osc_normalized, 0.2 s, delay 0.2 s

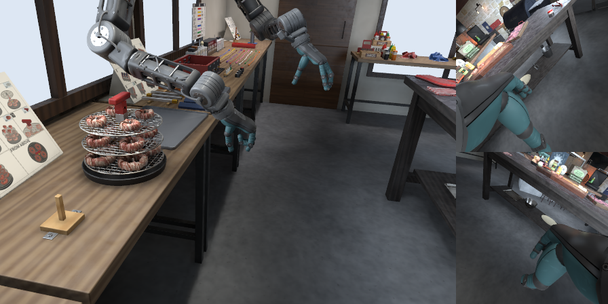R 475 -290 954, -10 13 -99, 79 62 0, 22, tips 15 21 125, 15 72 125, 6 44 74, -10 40 66. L 562 45 1103, 0 0 -100, -100 0 0, 96, tips 15 12 123, 21 -106 124, 4 -106 125, -13 -107 122. Base. Camera 914 -1126 1368, -45 79 -42, 86 52 5

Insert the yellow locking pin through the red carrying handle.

[-0.063, 0.014, 0.000, 0.000, 0.000, 0.056, 0.59, -0.001, 0.017, 0.000, 0.000, -0.011, 0.000, 0.000, 0.000, 0.000, 0.000, 0.000, 0.000, 0.000, 0.000, 0.000, 0.000, 0.000, 0.000, -1.00, 0.000, 0.000, 0.000, 0.000, 0.000, 0.000, 0.000, 0.000, 0.000, 0.000, 0.000, 0.000, 0.000, 0.000, 0.000]
